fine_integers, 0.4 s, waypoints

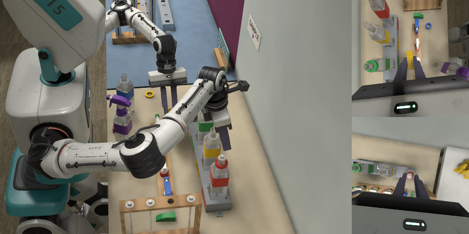R 553 -157 307, 24 0 -97, 0 -100 0, 28. L 416 89 208, 4 -37 -93, -99 -11 0, 20. Base. Camera 268 -1012 1241, 11 72 -68, 99 -13 2
55338,-15670,30695,-31148,20,-3869,2815,41627,8889,20769,21340,-19068,4123,2015,0,0,0

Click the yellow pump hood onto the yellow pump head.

55388,-15692,30748,-31154,11,-3867,2815,38092,8857,11769,20147,-20164,3875,1028,-53,0,-2
